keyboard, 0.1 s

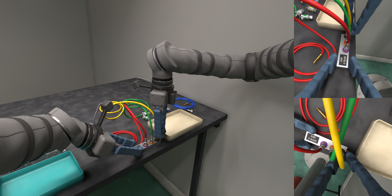R 49 345 518, 0 100 1, 33 -1 95, 16. L -37 372 466, 64 59 50, 61 1 -79, 27. Camera 396, 1 39 92, 100 -1 0

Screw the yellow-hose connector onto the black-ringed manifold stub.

R> a1 r1 w1 q12 z5 L> x10
